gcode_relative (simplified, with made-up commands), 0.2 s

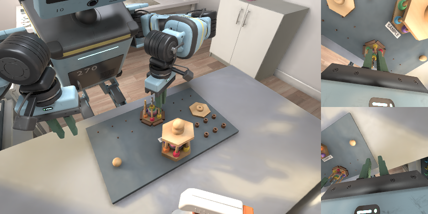R 487 -227 166, 0 0 -100, -34 -94 0, 21. L 497 70 105, 0 0 -100, 34 -94 0, 14. Base. Camera 850 -210 531, -56 44 -71, 62 79 1

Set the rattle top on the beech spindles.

T2 G91 G1 X14.4 Y36.7 Z-0.1
